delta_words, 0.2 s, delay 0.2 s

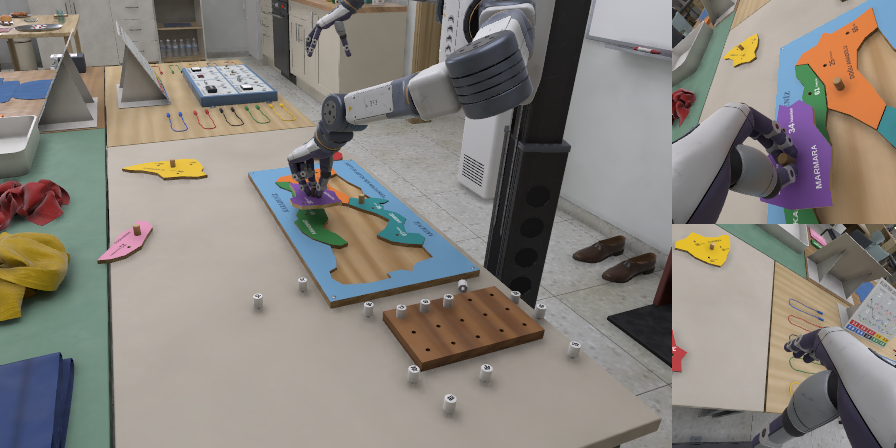R -18 289 1714, 0 100 0, -100 0 -2, 96, tips 15 -12 123, 21 106 124, 4 106 125, -13 107 122, -28 104 102. L -39 468 1070, 1 100 1, 70 0 -72, 5, tips 15 -37 124, 24 -57 125, 5 -58 125, -10 -43 56, -22 -42 51. Base. Camera 549, 1 46 89, 100 -1 0

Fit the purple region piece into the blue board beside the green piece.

R right 0 tipaway 0t500500500r500500500 L right 47 up 1 near 105 cw 2 close 5t501489496i499506498m500505498r500501500l501501501 B500500500
